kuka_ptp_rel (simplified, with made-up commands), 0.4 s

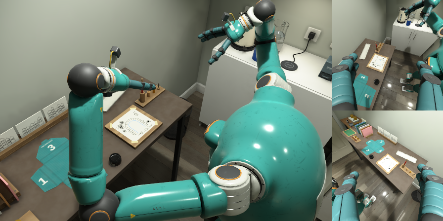R joints 52 85 34 137 -67 96 -57, 318 -241 444, 64 42 -64, 60 -80 7, 126, tips 0 -75 146, 12 74 147, -12 74 147. L joints 85 62 -7 100 -63 94 -101, 422 134 499, 13 -80 -59, -99 -15 -3, 126, tips 0 75 145, 12 -74 147, -12 -74 147. Torso joints 461. Base. Camera 45 640 999, 31 -64 -70, -88 -48 5

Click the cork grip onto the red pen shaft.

R: PTP_REL {A1 -0.01, A2 -0.02, A3 0.15, A4 0.05, A5 0.08, A6 0.08, A7 0.06}
L: PTP_REL {A1 0.00, A2 0.04, A3 0.04, A4 0.11, A5 0.03, A6 -0.02, A7 0.08}
SET_base({forward 74.0, left 62.8, turn_left 3.88})
